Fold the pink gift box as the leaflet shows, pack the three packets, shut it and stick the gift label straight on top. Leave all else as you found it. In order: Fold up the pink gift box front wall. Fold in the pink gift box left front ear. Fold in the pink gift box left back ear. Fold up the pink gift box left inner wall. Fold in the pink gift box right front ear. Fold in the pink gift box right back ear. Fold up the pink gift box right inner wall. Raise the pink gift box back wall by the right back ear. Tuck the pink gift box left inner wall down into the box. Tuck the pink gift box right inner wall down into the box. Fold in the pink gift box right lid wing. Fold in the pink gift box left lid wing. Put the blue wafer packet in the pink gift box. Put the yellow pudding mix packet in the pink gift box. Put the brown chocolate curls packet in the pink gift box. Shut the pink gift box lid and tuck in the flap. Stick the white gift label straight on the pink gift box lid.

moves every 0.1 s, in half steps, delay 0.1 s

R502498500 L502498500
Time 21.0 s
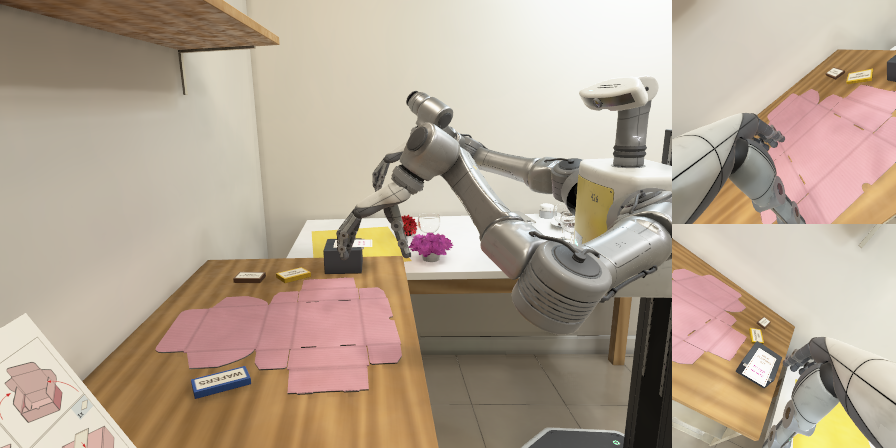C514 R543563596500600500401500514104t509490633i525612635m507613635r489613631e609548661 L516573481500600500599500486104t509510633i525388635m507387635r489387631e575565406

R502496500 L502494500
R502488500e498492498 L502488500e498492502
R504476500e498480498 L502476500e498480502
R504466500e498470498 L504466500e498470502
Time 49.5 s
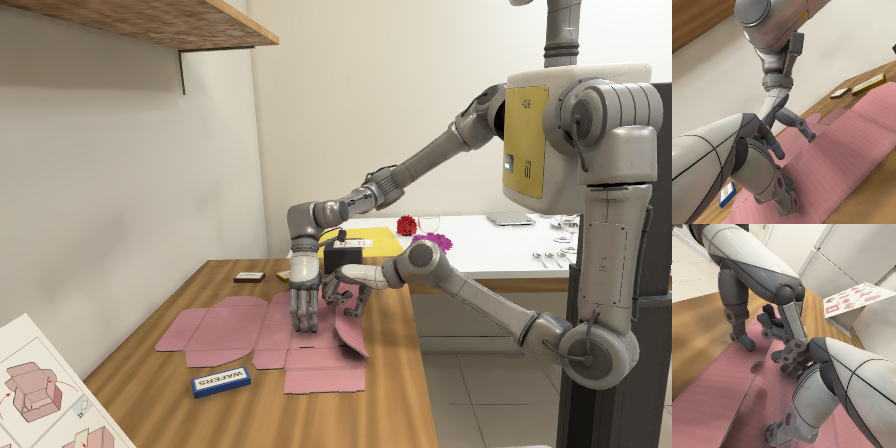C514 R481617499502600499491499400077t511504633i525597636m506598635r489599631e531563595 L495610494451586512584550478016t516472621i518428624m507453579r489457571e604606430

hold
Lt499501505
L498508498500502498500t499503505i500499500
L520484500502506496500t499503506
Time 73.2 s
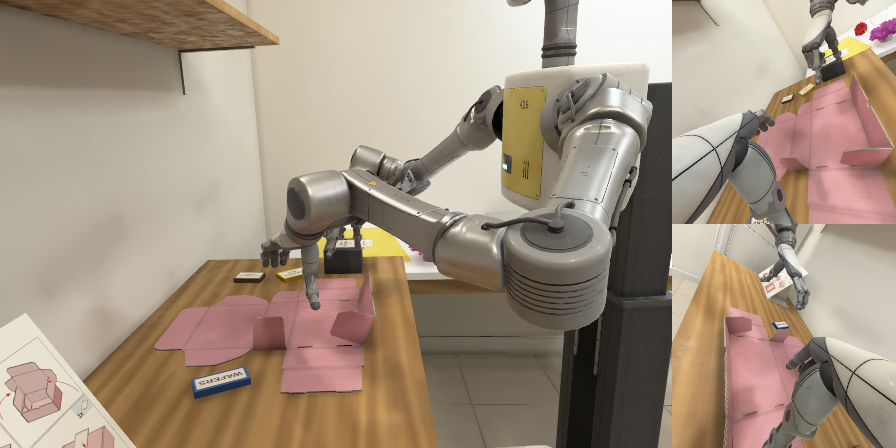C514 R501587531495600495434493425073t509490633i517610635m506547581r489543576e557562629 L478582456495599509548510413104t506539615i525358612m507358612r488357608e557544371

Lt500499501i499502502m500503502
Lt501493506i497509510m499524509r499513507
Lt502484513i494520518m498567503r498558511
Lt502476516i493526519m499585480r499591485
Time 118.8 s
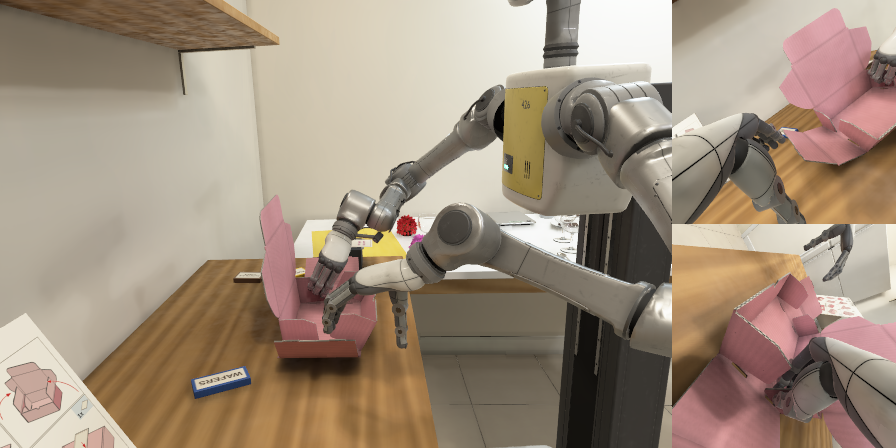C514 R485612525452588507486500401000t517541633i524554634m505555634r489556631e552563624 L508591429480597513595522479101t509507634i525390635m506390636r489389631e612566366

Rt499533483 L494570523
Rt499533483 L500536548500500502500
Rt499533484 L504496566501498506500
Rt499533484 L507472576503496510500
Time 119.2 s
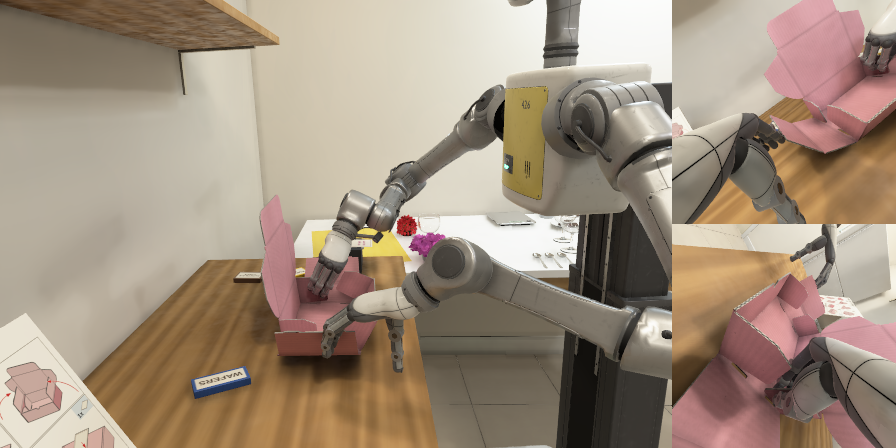C514 R485612525452588507486500401000t517541633i524554634m505555634r489556631e552563624 L507603434480597513595523479101t509507634i524390635m506390636r489389631e613575373

Rt499533484 L507470580503494516500
Rt499533484 L507478580504490522500
Rt499533484 L507488578505486530500
Rt498533484 L508498572505482532500
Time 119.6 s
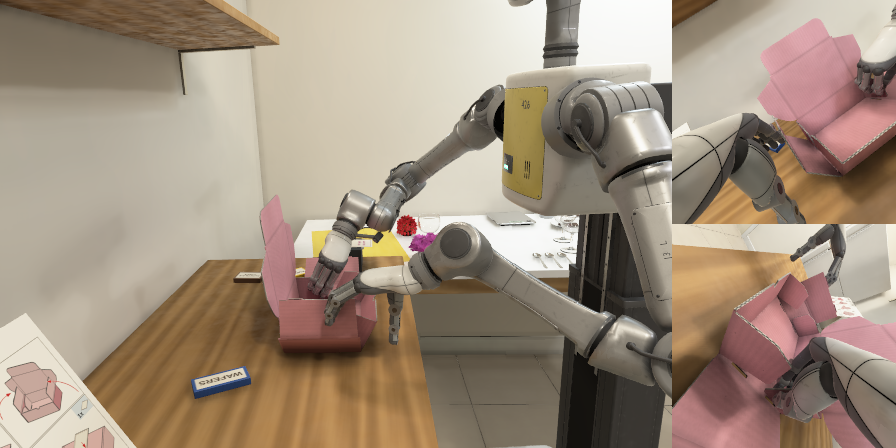C514 R485612525452588507486500401000t517541633i524554634m505555634r489556631e552564624 L507597451466593514592536485101t509507634i524391635m506390636r489389631e613588388

Rt498533484 L506504562503478530500
R500510504500502500500t498533484 L505506552500472524500i501500501
R504518502501500510500t498533484 L504508546498468520500e547534640
R508524499502500518500t498533484 L499506538499468514500e524520608
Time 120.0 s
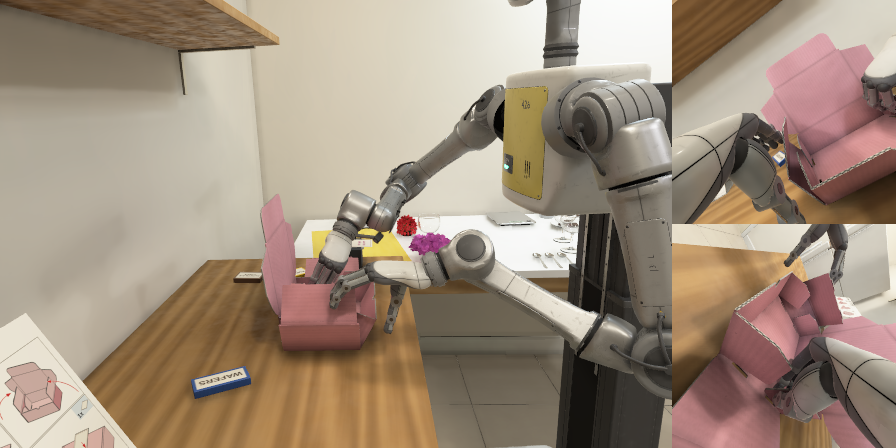C514 R485612526451587507485500401000t517541633i524554634m505555634r489556631e552564623 L508597462446584506584554502102t509507634i524390635m506390636r489389631e625602416

R508522497501500514500t498533484i496481490 L485502531501478508500i502500500e485512554
R506516497501500508500t498533484 L470502523500490504500e453508510
Rt498533484 L459502514502500498500e439506489
Rt498533484 L459500510503510494500
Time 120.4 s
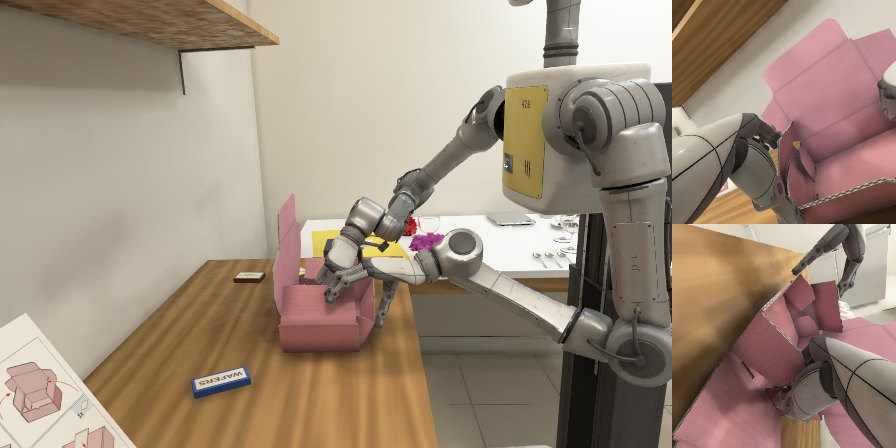C514 R486614525442581507486499401000t517541633i524554634m505555634r489555630e558570622 L503598468442581499580558514102t509508634i525390636m506390636r489389631e623605431

Rt498533484 L473500510503524494500
Rt497533484 L487504511505534493500
Rt497533484 L497506508505536491500t500499500
Rt497533484 L499506506505534490500
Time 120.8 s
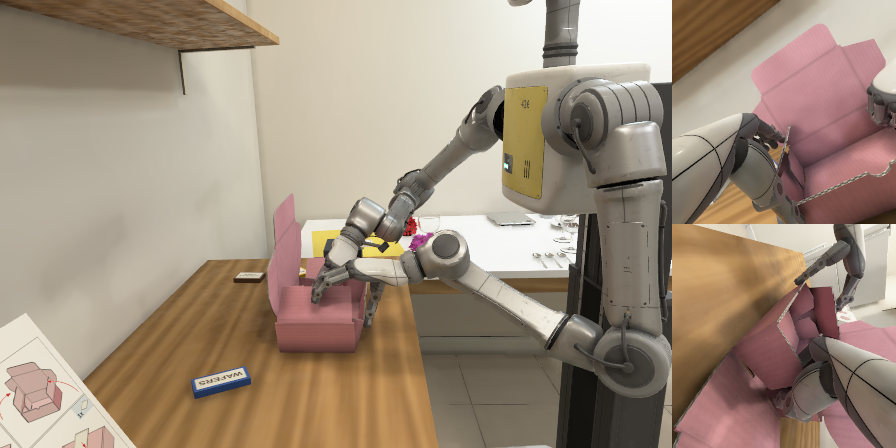C514 R486614525442581507486499401000t517541633i525554634m505554634r489555630e558570622 L498599471447584511584554501102t509508634i525390635m506390636r489389631e614604422

Rt497533483m501493497 L499506506503524492500i501501500
Rt497533483 L498504504503514494500
Rt497533483m500494497 L500500504
Rt497533484
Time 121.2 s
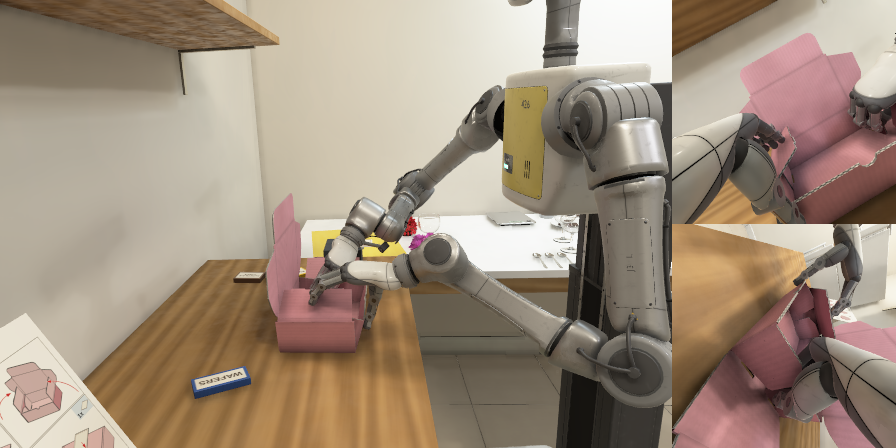C514 R485614525442581507486499401000t517541633i525554634m507554634r489555630e558570622 L498600472454586521586549489102t509508634i525390635m506390636r489389631e608600409

Rt497533484 Li501501501
Rt497533484
R502510500500500496500t497533484 L498500502500502500500
R498502500499500486500t497533484 L490502503500508500500
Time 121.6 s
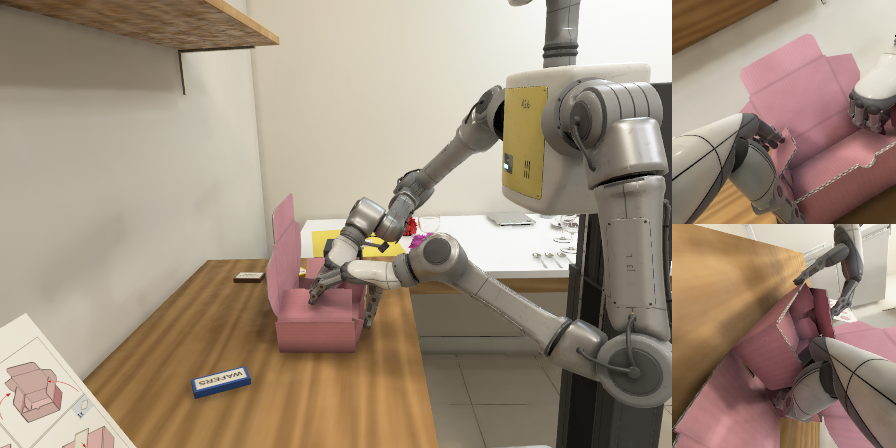C514 R485614525442581507486499401000t517541633i525554634m506555634r489555630e558570622 L498600472454586521586549489102t509508634i525390635m506390636r489389631e608600409

R494494501498500480500t497533484i495480489 L484504501500512498500i501501500
R492492501498500482500t497532484 L482506502499514494500i501501500
R496494500t496532484r499499500 L486510503497514492500
R500500500499500494500t496532484 L490514505493512489500
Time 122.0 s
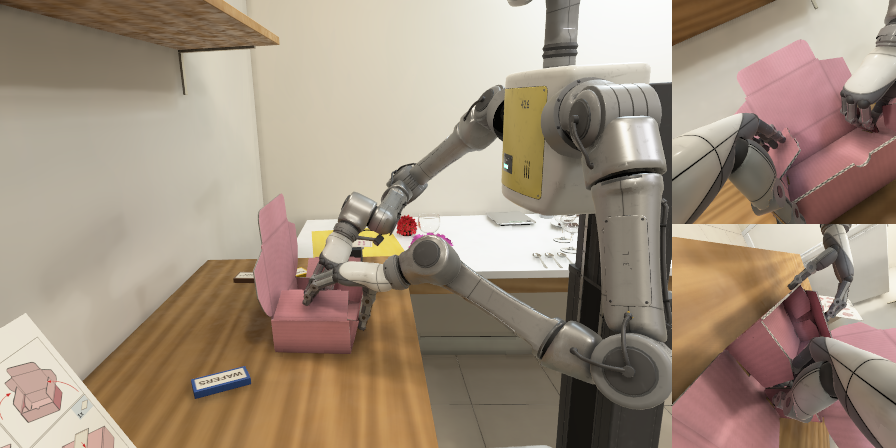C514 R484613525450587507486499401000t517541633i525554634m506555634r489555630e553565623 L495601473458587525586547482102t509508633i526390635m506390636r489389631e603597404

Rt496532484 L495518507491510487500
Rt496532484r500498499 L497520508489508485500i499502501e448480477
Rt496532484 L497522508486506483500e446482485
R504504498t496532484m500494498 L497520506489504485500i498502500
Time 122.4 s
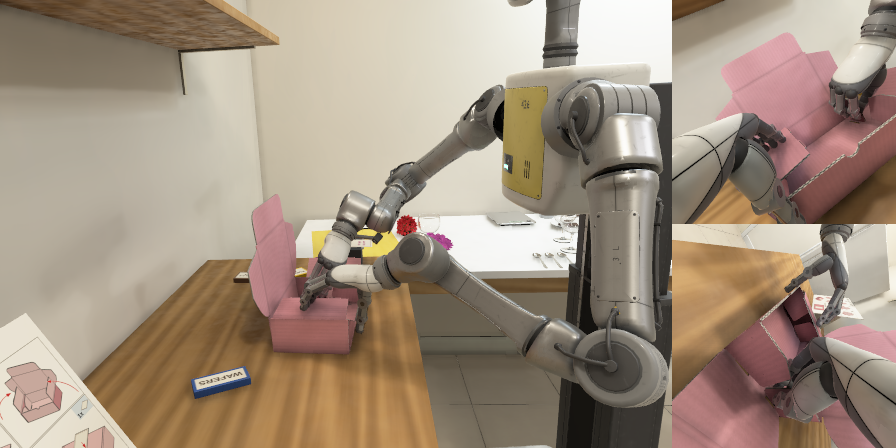C514 R484612525451587507486499401000t517541633i525554634m506555634r488555631e552564623 L494603474466591523588540474102t509508634i526390636m506389635r489389631e594593398

Rt496532484 L498518504493502489500m501504501
Rt496532484 Lt500497501i499499500m500500501
Rt496532484 L500516502t500490502i500503501m500503501
Rt496532484 Lt500482502i500507502m500505501r500504501
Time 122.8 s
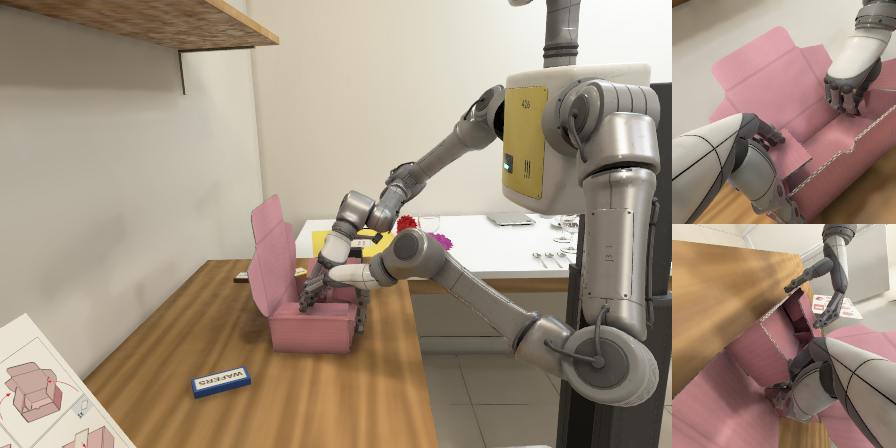C514 R484612525451587507486499401000t517541633i525554634m506554634r488555630e552564623 L494604475470593518589535470103t509507634i525391635m506385634r489389631e590592397

Rt496532484 Lt500482502i500508502m500507502
Rt496532484 Lt500484501
Rt496532484 Lt500486502
Rt496532484 Lt500488501i499505501m500506501
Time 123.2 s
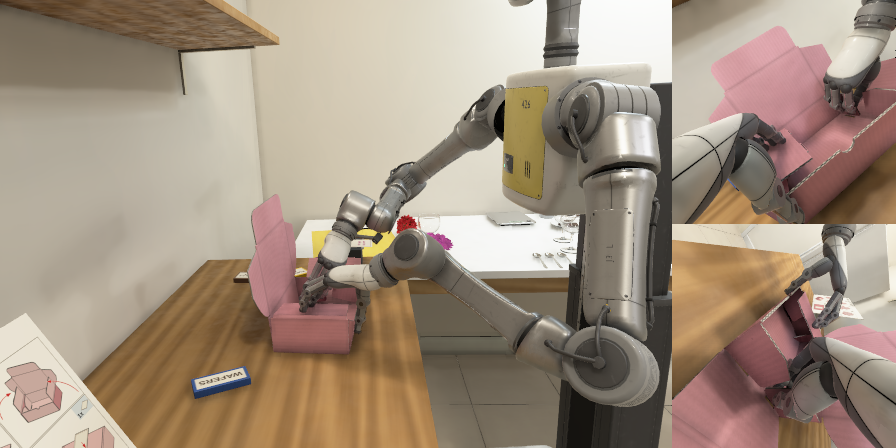C514 R484612525451587507486499401000t517541633i525554634m506554634r488555630e552564623 L494605475469593518589535470098t510502635i525392636m507384634r489388630e590592397

Rt495532484 Lt500489501
Rt495532484 Lt500490501i499504501m500505501
Rt495532484 L496508498502500496500t500492501i500503501
Rt495532484i495479488 L493494489509498505500t500494501i500502501m500504501
